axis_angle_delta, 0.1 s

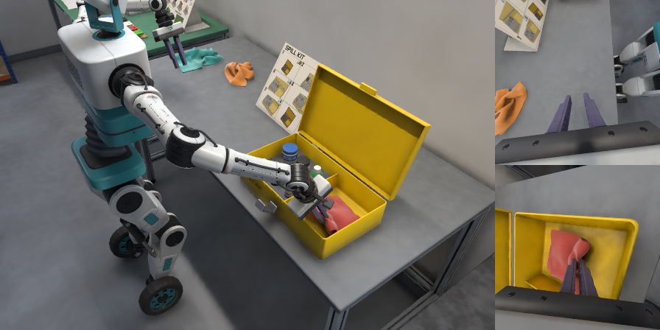R 404 -706 49, 47 0 -88, -88 -1 -47, 8. L 408 245 171, 8 -42 -90, -98 -18 0, 31. Base. Camera -256 -1285 994, 42 63 -65, 83 -56 -1

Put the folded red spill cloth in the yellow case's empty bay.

right position: 0.0 0.0 0.0; rotation: -0.39 0.92 0.01 0.4; gripper: 0.4
left position: 0.0 0.0 0.0
base: 0.0 0.0 0.0
